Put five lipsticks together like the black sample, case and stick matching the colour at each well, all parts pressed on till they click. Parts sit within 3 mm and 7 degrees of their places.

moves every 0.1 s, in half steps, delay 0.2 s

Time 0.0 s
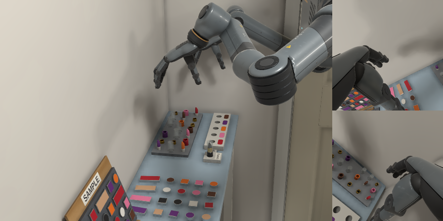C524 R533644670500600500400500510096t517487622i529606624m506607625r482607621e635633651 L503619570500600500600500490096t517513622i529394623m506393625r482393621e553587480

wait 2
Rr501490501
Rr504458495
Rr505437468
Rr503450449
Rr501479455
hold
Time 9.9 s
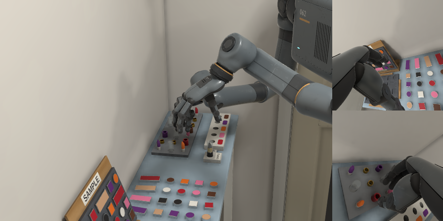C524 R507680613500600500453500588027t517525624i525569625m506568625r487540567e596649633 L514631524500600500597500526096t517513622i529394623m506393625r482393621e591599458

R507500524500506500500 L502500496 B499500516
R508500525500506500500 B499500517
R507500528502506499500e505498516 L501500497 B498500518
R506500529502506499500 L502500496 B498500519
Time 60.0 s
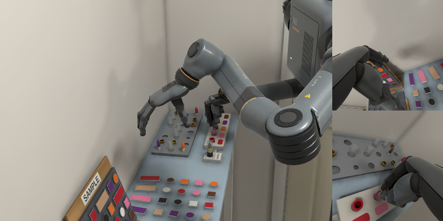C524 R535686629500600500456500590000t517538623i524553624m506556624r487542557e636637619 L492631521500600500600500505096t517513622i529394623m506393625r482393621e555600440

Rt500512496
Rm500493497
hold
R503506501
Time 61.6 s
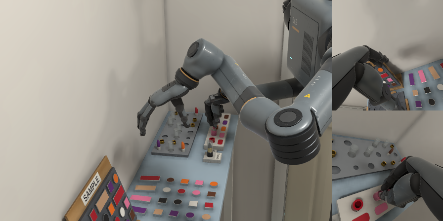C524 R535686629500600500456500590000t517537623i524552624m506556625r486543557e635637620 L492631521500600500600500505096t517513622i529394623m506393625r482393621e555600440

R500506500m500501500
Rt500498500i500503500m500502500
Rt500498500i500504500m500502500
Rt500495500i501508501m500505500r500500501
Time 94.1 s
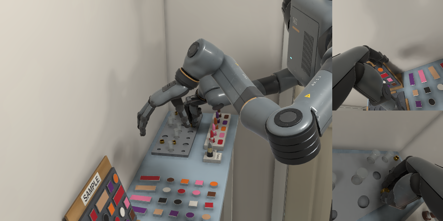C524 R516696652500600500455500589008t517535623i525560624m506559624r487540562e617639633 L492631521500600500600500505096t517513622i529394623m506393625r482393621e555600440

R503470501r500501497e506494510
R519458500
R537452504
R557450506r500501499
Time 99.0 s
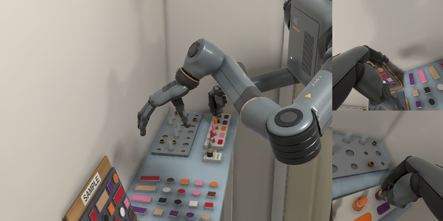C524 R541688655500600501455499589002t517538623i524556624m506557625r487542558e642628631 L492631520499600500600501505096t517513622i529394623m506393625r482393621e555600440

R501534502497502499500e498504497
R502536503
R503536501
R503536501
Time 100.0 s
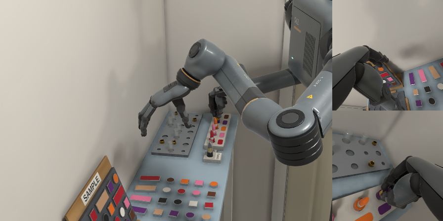C524 R541688655499600501455498590003t516536623i524554624m506557625r486543556e642628632 L492631520499600500600501505096t517513622i529394623m506393625r482393621e555600440

R503500501t500498500m500502500
Rt500497500i500503500m500503500
R503504501t500496500i500505500m500505500
R501510502t501503500i500501501m500501500r500498511
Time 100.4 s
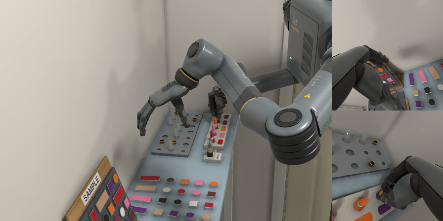C524 R541688655500600500456500590008t516534623i524556624m506559625r486543556e642628632 L492631521500600500600500505096t517513622i529394623m506393625r482393621e555600440

R500510500t501507499i500499500m500496499r500498510
Rt502512497i500495499m500493498r500499505
R500502500t502513496i499494498m500492497r500500497
Rr500500497
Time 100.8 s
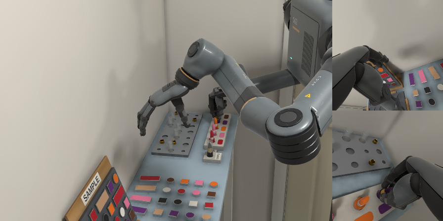C524 R541690655500600500456500590009t517534623i525559624m506561625r487540565e642628631 L492631521500600500600500505096t517513622i529394623m506393625r482393621e555600440

R500498500t501512496r500500497
R500496500r500500497
R498490501
R500486500i500494498r500501497
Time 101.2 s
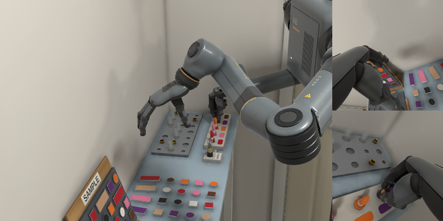C524 R541689655500600500456500590007t517535623i524558624m506560624r487540561e642628631 L492631521500600500600500505096t517513622i529394623m506393625r482393621e555600440

R500490500
R500496500
Rr500501499
hold
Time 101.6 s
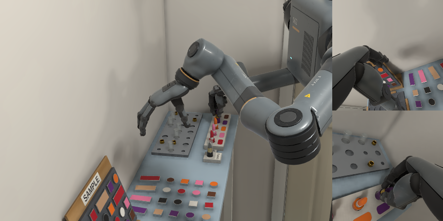C524 R541687655500600500456500590007t517535623i524558624m506560624r487541558e642628631 L492631521500600500600500505096t517513622i529394623m506393625r482393621e555600440

R500502500t500509497i500496498m500495498
R500510500t500503499i500499499m500498499
R500516500t500499500i500501500m500501500r500499501
R500514500i500501501m500501500
Rt500499500i500502500m500502500
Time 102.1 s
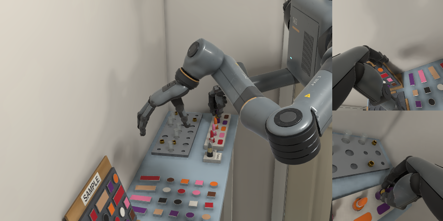C524 R541688655500600500456500590008t516534623i525558624m506560624r487542557e642628631 L492631521500600500600500505096t517513622i529394623m506393625r482393621e555600440

Rt500498500i500502500m500502500
R502502499t500494500i501507500m500506500r500500501
Rr500499504
R500496500m500503500r500499506
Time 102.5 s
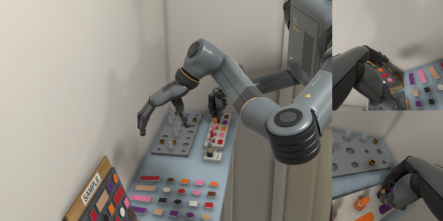C524 R541690655500600500456500590013t516533623i525560624m506563625r487541558e642628631 L492631521500600500600500505096t517513622i529394623m506393625r482393621e555600440

R500478500r500499506
R500458500i500501500r500500504e504490511
R500450500r500500503
R493454504m500499500
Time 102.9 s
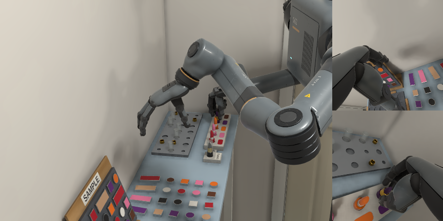C524 R541688655500600500456500590023t516527623i525566624m506567625r487540564e642628631 L492631521500600500600500505096t517513622i529394623m506393625r482393621e555600440

R466470525
R434484546
R415496557e419526543
R412506559
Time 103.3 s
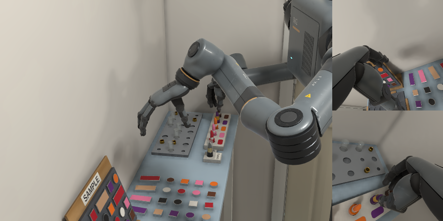C524 R538679657500600500456500590023t516527623i525567624m506567625r487540567e640628634 L492631520499600500600501505096t517513622i529394623m506393625r482393621e555600440

R416512559
R420516557
R419518555
R420518554e419502524
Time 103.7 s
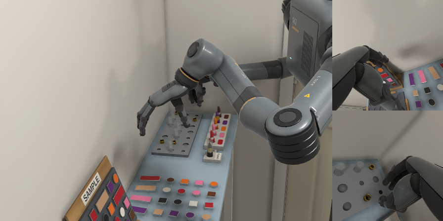C524 R519680669500600500456501590023t516527623i525567624m506567625r487540567e621633642 L492631521500600500600500505096t517513622i529394623m506393625r482393621e555600440

R436516545
R454512532
R477506516
hold
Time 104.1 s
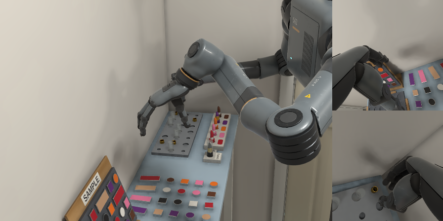C524 R503684679500600499456501590023t516527623i525567624m506567625r487540567e604634646 L492631521500600500600500505096t517513622i529394623m506393625r482393621e555600440

hold
hold
hold
hold
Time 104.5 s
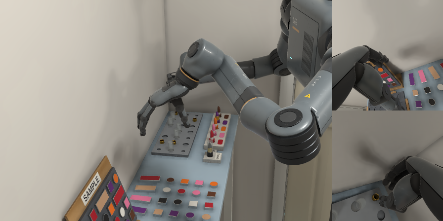C524 R500684681500600500456500590023t516527623i525567624m506567625r487540567e601634646 L492631521500600500600500505096t517513622i529394623m506393625r482393621e555600440

R500502500
hold
hold
R500500500
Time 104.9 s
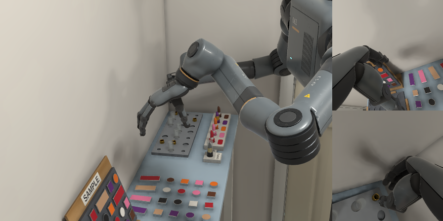C524 R500685682500600500456500590023t516527623i525567624m506567625r487540567e601634646 L492631521500600500600500505096t517513622i529394623m506393625r482393621e555600440

hold
hold
R499524498500498500500
R501546497t500502500i500498500m500498500
R502552499t501502500i500499500
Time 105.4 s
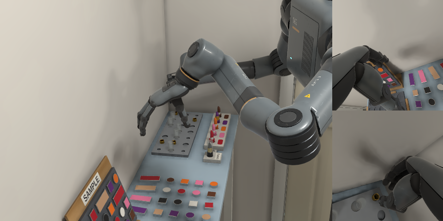C524 R500685682500600500456500590023t516527623i525567624m506567625r487540567e601634646 L492631521500600500600500505096t517513622i529394623m506393625r482393621e555600440

R500542500t501506499i500497500m500497499r500500498
R500526500t500503500i500496500m500496500r500501500
R500512500t500503500i500496500m500496500r500500501
Rt500502501i500496500m500496500r500500501
